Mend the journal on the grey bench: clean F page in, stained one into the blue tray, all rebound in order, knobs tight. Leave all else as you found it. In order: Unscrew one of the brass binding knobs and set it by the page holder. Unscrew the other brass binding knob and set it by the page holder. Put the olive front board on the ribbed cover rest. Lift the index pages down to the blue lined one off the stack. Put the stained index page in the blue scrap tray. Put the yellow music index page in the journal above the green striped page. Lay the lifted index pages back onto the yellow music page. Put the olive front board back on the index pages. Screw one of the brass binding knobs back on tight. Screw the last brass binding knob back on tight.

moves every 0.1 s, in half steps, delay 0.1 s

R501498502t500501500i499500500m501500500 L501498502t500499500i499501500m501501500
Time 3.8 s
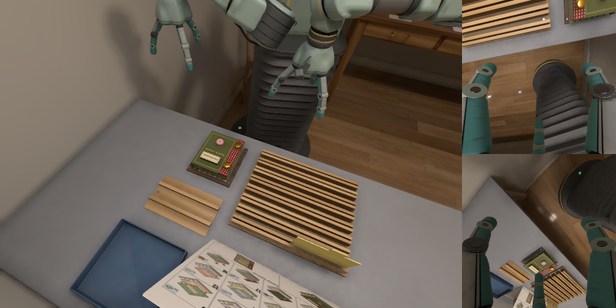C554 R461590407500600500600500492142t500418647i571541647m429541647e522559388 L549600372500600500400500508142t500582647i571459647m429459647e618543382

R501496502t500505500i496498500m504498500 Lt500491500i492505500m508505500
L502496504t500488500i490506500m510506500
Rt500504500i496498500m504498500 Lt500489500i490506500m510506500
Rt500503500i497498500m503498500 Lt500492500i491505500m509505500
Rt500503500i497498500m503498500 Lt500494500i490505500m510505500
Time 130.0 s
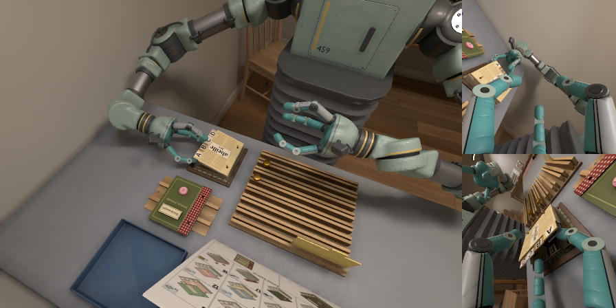C554 R477631350592529474470595503065t500459647i536518647m465520647e450595427 L531592338409502541498400501065t500540647i535480647m465480647e653605307

R536498487499522498500
R541500483502522499500i499500500
R541500483504516500500i499500499
R542502480507510501500
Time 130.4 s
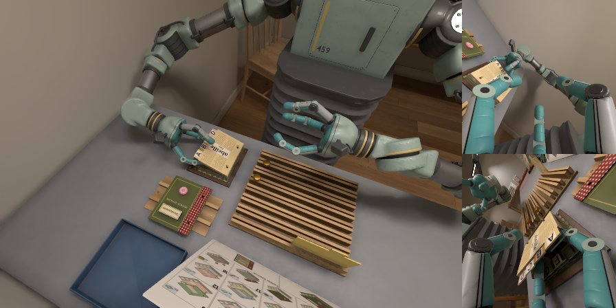C554 R482631348589528464472596506065t500459647i535519647m465520647e450597434 L531592339409502541498400501065t500540647i535480647m465480647e653605307

R540502481i500500499
R538502482505502502500
R534500487
R528500489
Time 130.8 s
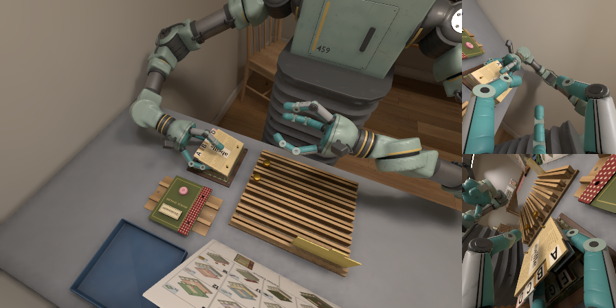C554 R489632344587530461472595512065t500459647i535521646m465520647e451598434 L531592338409502541498400501065t500540647i535480647m465480647e653605307

R525498491
R520498494i501499501
R514498497m500500499
hold
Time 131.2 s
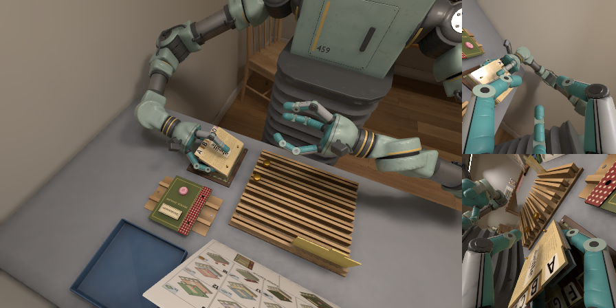C554 R493632342587530461472595512065t500459647i535521646m465520647e451599433 L531592339409502541498400501065t500540647i535480647m465480647e653605307

R503498501
R499498503
Rm500501500
R499496503499500498500i499499500
R499494503500500496500
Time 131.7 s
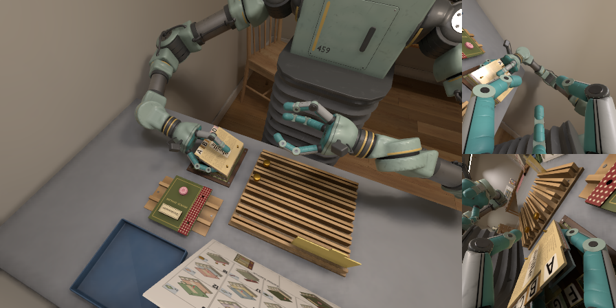C554 R493633342587530461472595512065t500459647i536520647m465519646e452600433 L531592338409502541498400501065t500540647i535480647m465480647e653605307

R499494503499502494500m500501501
Rm500501501
R501494502
hold
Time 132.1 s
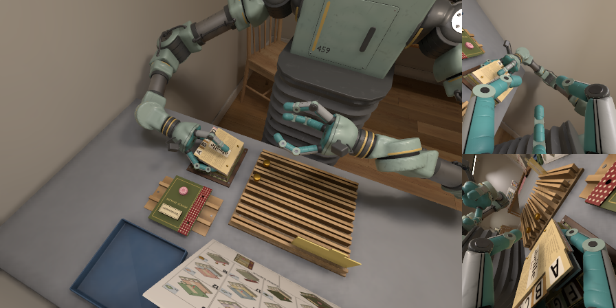C554 R492632343588528461475596512065t500459647i535520647m465521647e452600434 L531592338409502541498400501065t500540647i535480647m465480647e653605307

R503496501m500499500
Ri500500499
Rm500498500
R504496500499500498500m500497500
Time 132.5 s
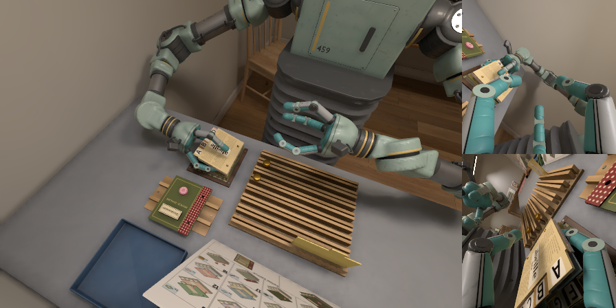C554 R492632343588528461475596512065t500459647i535520647m465522647e452600434 L531592338409502541498400501065t500540647i535480647m465480647e653605307

R508494498501500497500
R513494495m501497499
R517494493501500497500i500500501m501497499
hold
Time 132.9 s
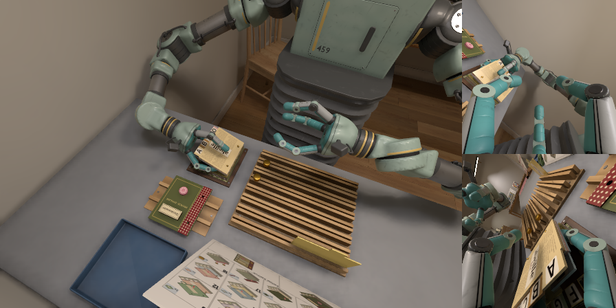C554 R493632342588527461476596512065t500459647i535520646m465521647e452600433 L531592338409502541498400501065t500540647i535480647m465480647e653605307

hold
R504496503m500497500
R500496504
R497494504m500496500
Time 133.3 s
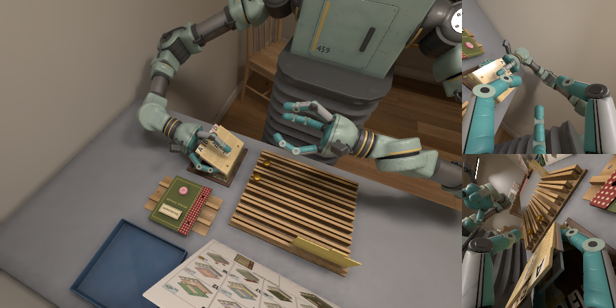C554 R494631342588526461477597512065t500459647i535520647m465521646e452601433 L531592338409502541498400501065t500540647i535480647m465480647e653605307

R499492503499500498500
R499490503498500496500
R501488502
R501486502499500494500
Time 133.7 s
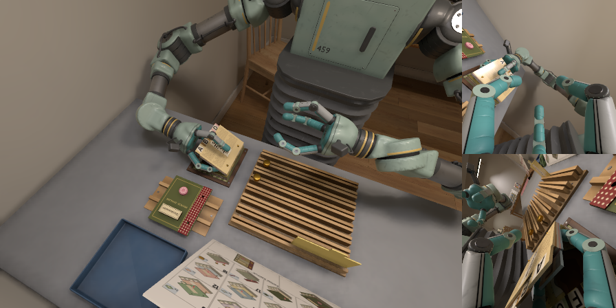C554 R493631342589525461478597511065t500459647i535520647m465521647e452601433 L531592338409502541498400501065t500540647i535480647m465480647e653605307

R501484502498500492500m500495500
R501484502497500490500i500499499
R501482502497500490500
R501482502497500490500
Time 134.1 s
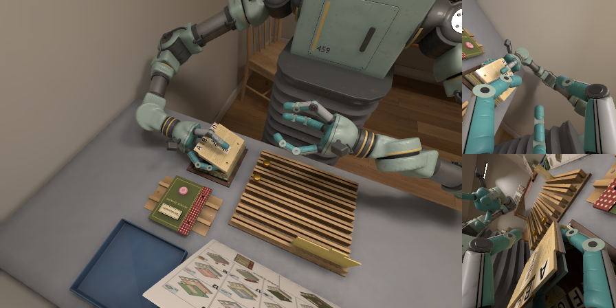C554 R493629342590520460483598510065t500459647i535520647m464521647e452601433 L531592338409502541498400501065t500540647i535480647m465480647e653605307

R501482502494500489500m501495499
R501486502
Rm501494499
hold
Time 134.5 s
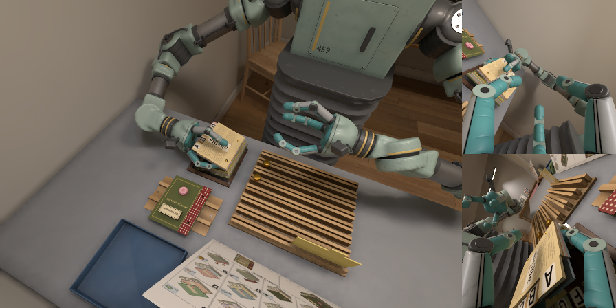C554 R493627342590514460488599507065t500459647i535520646m465521647e453602433 L531592338409502541498400501065t500540647i535480647m465480647e653605307

Ri500500501
hold
hold
R503494501504500507500
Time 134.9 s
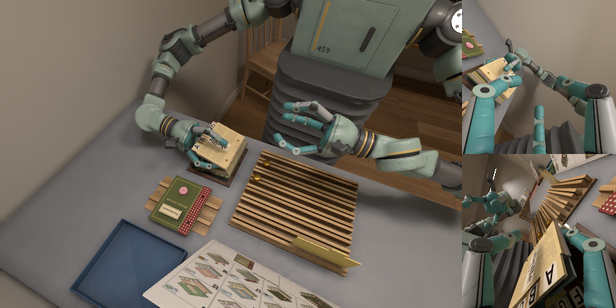C554 R493626342591514460488599507065t500459647i535521647m465520647e453602433 L531592338409502541498400501065t500540647i535480647m465480647e653605307

R504494500507500512500
R504492500507500517500
R505494502508500514500m501496500
R499494503506500511500
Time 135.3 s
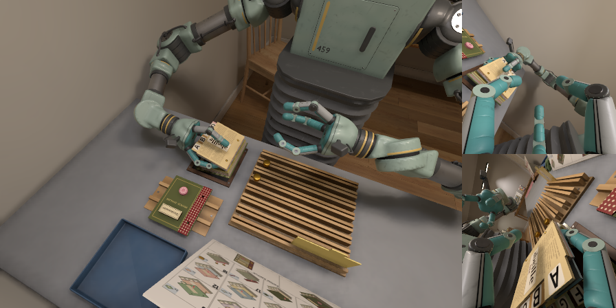C554 R493626342589522460481598510065t500459647i535521647m464520647e452600434 L531592338409502541498400501065t500540647i535480647m465480647e653605307

R496496505504500507500
R493496504m502496499
R494496506
R494496506501500502500
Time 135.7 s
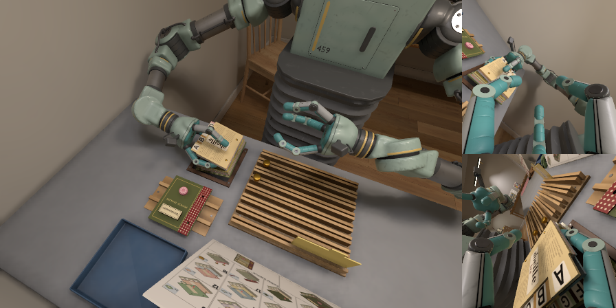C554 R492626342588526461477597512065t500459647i535521647m464520647e451598434 L531592338409502541498400501065t500540647i535480647m465480647e653605307

R492496506
R494496506
R496496505
hold
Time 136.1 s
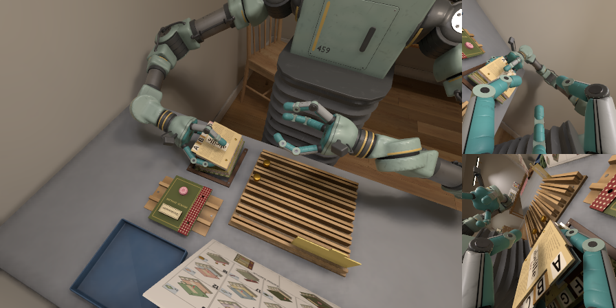C554 R491626343588527461476596512065t500459647i535520647m465520647e451598435 L531592338409502541498400501065t500540647i535480647m465480647e653605307

R499496503m501497499
R501496502
hold
hold
